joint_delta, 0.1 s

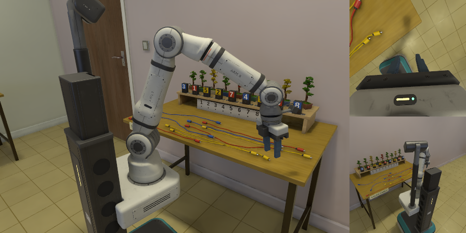R joints 52 14 109 6 50 -36, 374 -379 123, 14 -5 -99, -35 -94 0, 43. Torso joints 310. Base. Camera -370 -766 568, 57 74 -36, 78 -63 -4

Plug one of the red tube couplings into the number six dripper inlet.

R454518489494445637483 B500500500
